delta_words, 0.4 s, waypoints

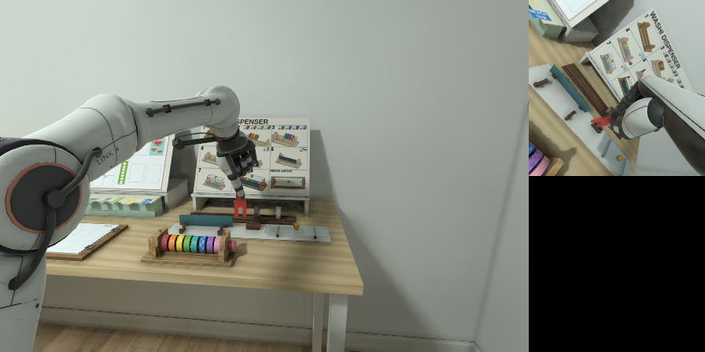R -73 249 791, 26 96 11, -11 -8 99, 0, tips 22 54 176, 24 74 178, 10 63 90, -14 59 80, -31 59 73. Base. Camera 1169, 0 25 97, 100 1 0

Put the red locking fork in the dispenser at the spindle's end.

R left 51 up 12 near 26 ccw 17 tipleft 1t502515495i502485494m500501499r499503499l500501499 B500500500
